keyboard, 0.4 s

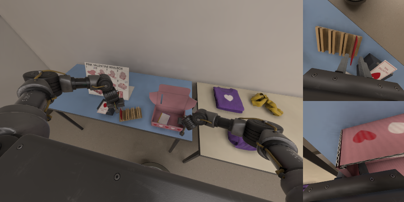R 252 751 372, 11 88 46, -97 0 22, 24. L -248 661 431, -2 99 12, -98 0 -18, 30. Base. Camera 774, 0 79 61, 100 0 0

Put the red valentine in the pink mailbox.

L> f32
